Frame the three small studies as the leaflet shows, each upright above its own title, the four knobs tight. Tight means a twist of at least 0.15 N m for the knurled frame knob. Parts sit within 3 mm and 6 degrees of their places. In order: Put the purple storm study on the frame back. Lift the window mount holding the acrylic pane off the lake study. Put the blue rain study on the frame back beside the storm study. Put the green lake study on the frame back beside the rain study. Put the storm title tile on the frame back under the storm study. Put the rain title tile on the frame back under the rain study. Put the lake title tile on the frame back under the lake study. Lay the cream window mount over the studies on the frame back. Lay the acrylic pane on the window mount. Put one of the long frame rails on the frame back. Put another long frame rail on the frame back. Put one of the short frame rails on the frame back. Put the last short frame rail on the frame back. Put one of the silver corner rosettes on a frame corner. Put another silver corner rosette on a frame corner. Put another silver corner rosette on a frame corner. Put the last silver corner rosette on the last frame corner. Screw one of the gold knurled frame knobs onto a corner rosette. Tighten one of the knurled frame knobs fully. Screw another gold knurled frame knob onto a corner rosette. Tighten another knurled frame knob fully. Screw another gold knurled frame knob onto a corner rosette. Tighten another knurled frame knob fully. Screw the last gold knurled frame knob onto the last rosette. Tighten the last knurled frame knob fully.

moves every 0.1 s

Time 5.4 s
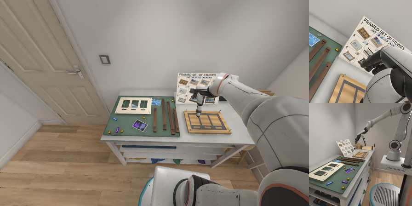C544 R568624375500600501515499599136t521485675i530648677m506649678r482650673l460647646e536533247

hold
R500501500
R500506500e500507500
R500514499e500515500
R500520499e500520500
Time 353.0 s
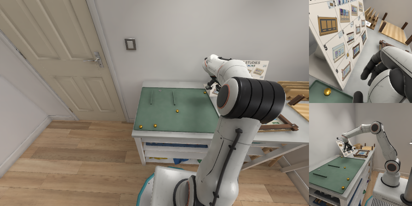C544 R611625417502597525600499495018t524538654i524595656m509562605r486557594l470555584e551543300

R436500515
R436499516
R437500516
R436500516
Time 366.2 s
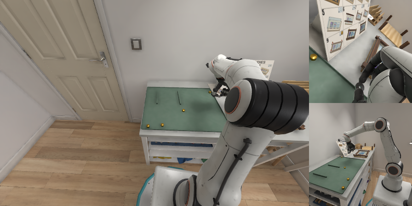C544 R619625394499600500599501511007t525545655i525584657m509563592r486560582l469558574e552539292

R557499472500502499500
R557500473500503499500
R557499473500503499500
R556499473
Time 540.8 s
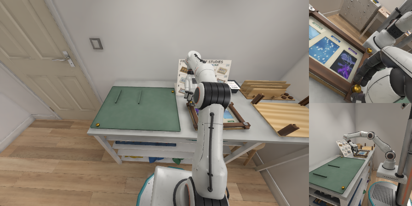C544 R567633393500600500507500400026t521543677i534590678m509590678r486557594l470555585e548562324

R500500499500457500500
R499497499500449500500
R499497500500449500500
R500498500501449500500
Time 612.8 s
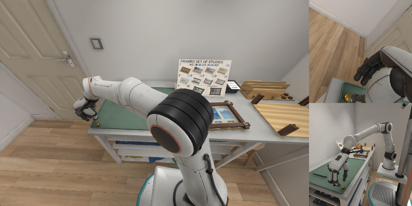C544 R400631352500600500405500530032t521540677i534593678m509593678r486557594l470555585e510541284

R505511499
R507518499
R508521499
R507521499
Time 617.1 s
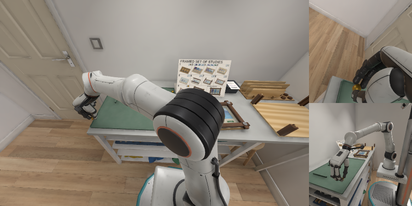C544 R403625352500600500405500531012t522550676i534583677m508583678r485561579l469560572e514540282

B504463500
B505453500
B506445500
B507439500
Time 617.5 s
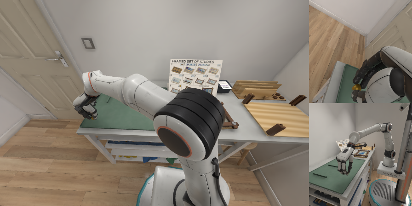C544 R403625352500600500405500531012t522550676i534583677m508583678r485561579l469560572e513540282

B507437500
B506438500
B506440500
B506446500
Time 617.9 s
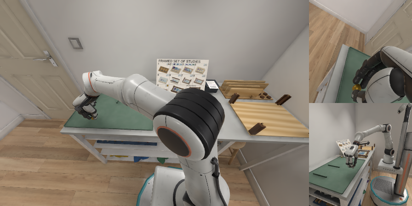C544 R403625352500600500405500531012t522550676i534583677m508583678r485561579l469560572e516540282

B505455500
B503467500
B502479500
B501491500
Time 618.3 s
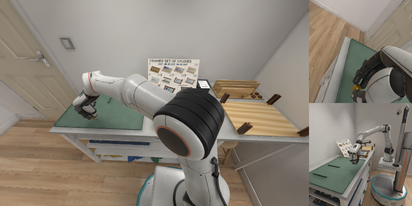C544 R402625352500600500405500531012t522550676i534583677m508583678r485561579l469560572e512540282

hold
hold
hold
hold
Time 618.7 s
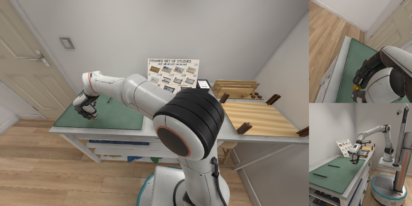C544 R403625352500600500405500531012t522550676i534583677m508583678r485561579l469560572e513540282

hold
hold
R509499502
R518499504500499500500
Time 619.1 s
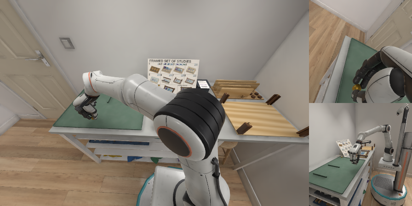C544 R404625352500600500405500531012t522550676i534583677m508583678r485561579l469560572e514539282

R533498508
R545499512500498500500
R556498515500497500500
R561499516
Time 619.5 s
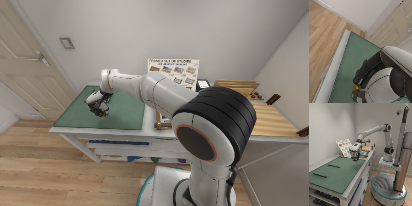C544 R419625356499600500404499528012t522550676i534583677m508583678r485561579l469560572e522536279

R564499517499498499500
R562499517499497499500
R563499517499497499500
R564499517499497498500
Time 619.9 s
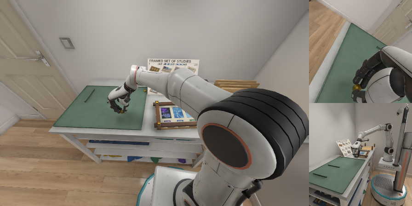C544 R445625364498600501403498525012t522550676i534583677m508583678r485561579l469560572e531534275

R563499517499497498500
R563499517499497498500
R564500516499497498500
R564500517
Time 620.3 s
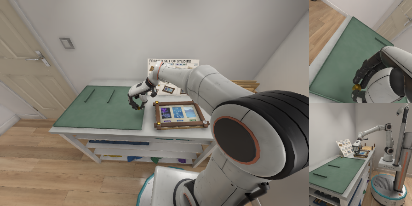C544 R475624372498600501402498520012t522550676i534583677m508583678r485561579l469560572e536534275

R564500517499498498500
R563500517499497498500t500511497i499495499m500494497
R563500517499497498500
R564499517499497499500
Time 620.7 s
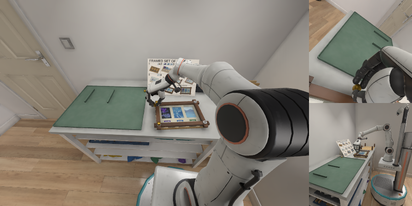C544 R502624379499600501401499517012t521550676i534583678m508583677r485561579l469560572e540534279

R564499517499497499500
R563500517499497498500
R564501517499497498500
R564501517
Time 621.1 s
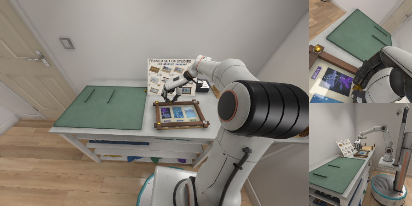C544 R529624386498600501401498512012t521549676i534582678m508583677r485561579l469560572e546538289

R563500517499498498500
R563500517499497498500
R563500516499497499500
R563501516499497499500
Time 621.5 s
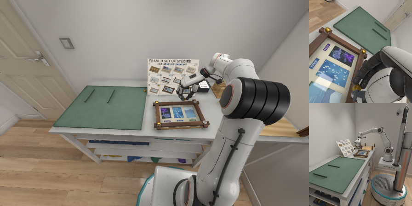C544 R556624394498600500400498509012t521549676i534582678m508583677r485561579l469560572e556544301

R559501515
R551501514499498498500
R537500510
R523500506500499498500
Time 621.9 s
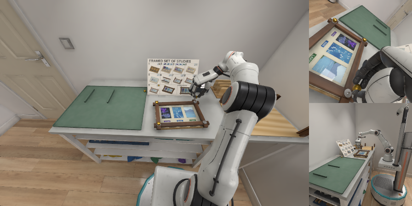C544 R577624399499600499400499506012t521549676i534582678m508583677r485561579l469560572e566555311

R511500502
hold
hold
hold
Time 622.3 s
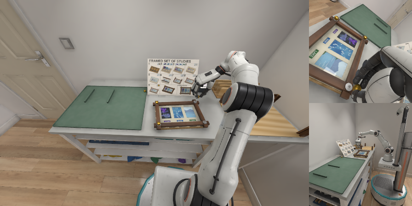C544 R580624400500600500400500505012t521549676i534582678m508583677r485561579l469560572e567556312

R498502498
R496505497
R494509495
R493511494
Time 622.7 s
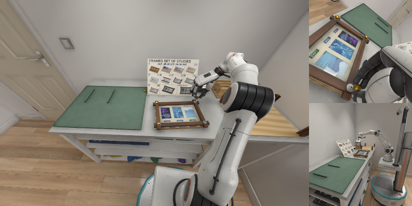C544 R579627399500600499400500505012t521549676i534582678m508583677r485561579l469560572e566555311

R494510495
R495507496
R497503497
hold
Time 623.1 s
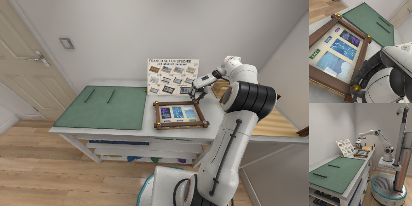C544 R577631398500600499400500505012t521549676i534582678m508583677r485561579l469560572e565553310

hold
R500500499t500514496i499494498
R500502499t500516495i498493498m500493498
R500502499m500493497
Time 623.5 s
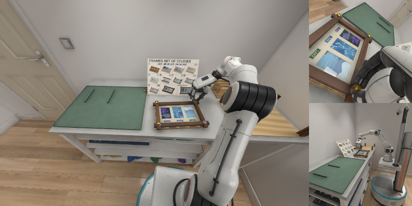C544 R577631398500600500400500505011t521550676i533582678m509583678r485561579l469560572e565553310

R500502500t501517495i498492498m500492497
R500503500
R500503499
hold
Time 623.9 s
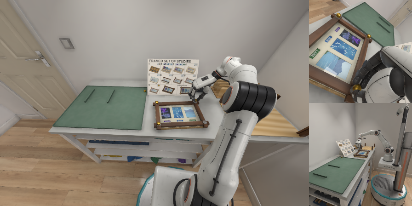C544 R577631398500600500400500505011t521550676i533582678m509583678r485561579l469560572e565553311

hold
R500499499
R501496499
R501496499
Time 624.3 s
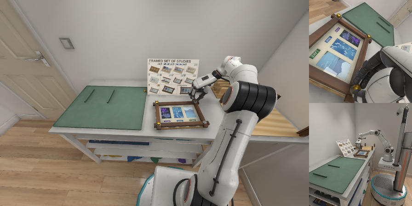C544 R577630398500600500400500505007t521553676i533581678m509582678r485561579l469560572e565553310

R502497498
R501500498t502511496i499494497m500492496
Rt502507498i500496499m500495498
Rt501501500i501500500m500499500r500500501l501499501
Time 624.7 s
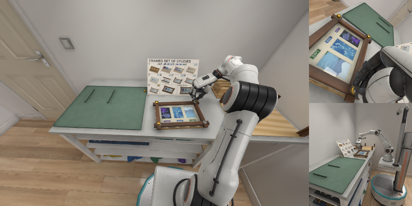C544 R577630398500600500400500505000t521561673i533576676m509576675r485561579l469560572e565553310

Rt501499501i501501501r500499502l501499502
Rt500496502i500502501m500502502r500498504l501498503
R499501499m500502501r500498504l501498504
R499501498t500498501i500499500m500500501r500499504l501499504
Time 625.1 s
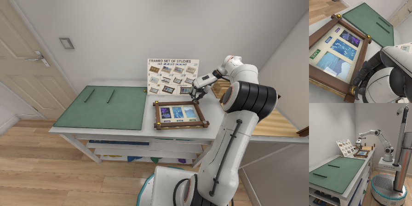C544 R577630398500600500400500505000t521558675i533578677m509578677r486559584l469557576e565553310

Rt501500500m500499500r500500503l501499503
R499501499r500500502
hold
hold
R500502499
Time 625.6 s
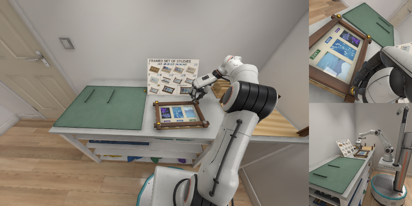C544 R577630397500600500400500505000t521558675i533577677m509577677r486558587l470557579e565553310

R500503499
R500504499
R499505499
R499506498
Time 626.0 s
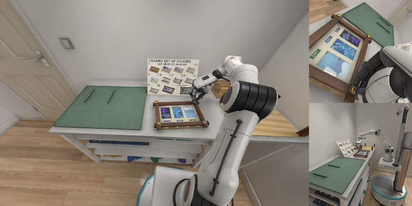C544 R577630398501600500400501505000t521558674i533577677m509577677r486558587l470557579e565553310

R499507498
hold
hold
R499506499
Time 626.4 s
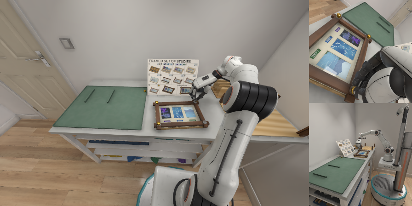C544 R577630398501600500400501505000t521559674i533577677m509577677r486558587l470557579e565553310

R499505499
R499503499
R499500498
R499498498
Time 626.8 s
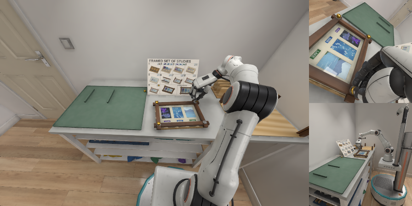C544 R577630397501600500400501505000t521559674i533577677m509577677r486558587l470557579e565553310

R499495499
R500492500
R501489501
R503488502t500496501i500504500m500504500r500499502l501500502
